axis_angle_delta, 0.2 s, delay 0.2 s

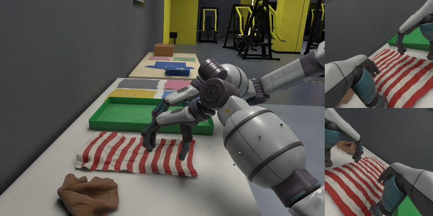R 726 -108 70, 15 9 -98, 96 21 16, 79, tips 22 9 153, 30 108 155, 6 108 155. L 734 76 72, 14 -9 -99, -95 26 -16, 80, tips 22 -8 154, 30 -108 155, 6 -108 155. Base. Camera 701 849 465, 6 -95 -32, -100 -7 2

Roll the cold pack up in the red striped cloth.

right position: 5.7 0.5 1.3; rotation: 0.42 0.74 -0.52 3.6; gripper: 9.8; thumb: 0.0 -1.0 0.0; index: 0.0 0.9 0.0; middle: 0.0 0.9 0.0
left position: 5.5 -1.0 1.3; rotation: -0.32 0.73 0.60 3.7; gripper: 9.8; thumb: 0.0 1.0 0.0; index: 0.0 -0.9 0.0; middle: 0.0 -0.9 0.0
base: 0.0 0.0 0.0
